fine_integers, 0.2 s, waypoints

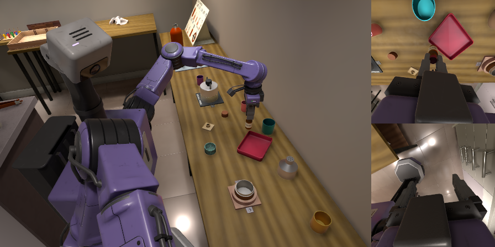R 328 -491 290, 0 0 -100, 0 -100 0, 94. L 506 380 138, 0 -1 -100, 0 -100 1, 19. Base. Camera 337 -438 800, -11 76 -65, 99 6 -9
32822,-49129,28986,-31407,-9,-7,9400,50609,38042,13838,31354,-9,31,1865,0,0,0

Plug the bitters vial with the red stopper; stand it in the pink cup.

32833,-49131,28993,-31417,-7,-8,9400,51020,44704,13922,31439,2,14,8,3,0,4
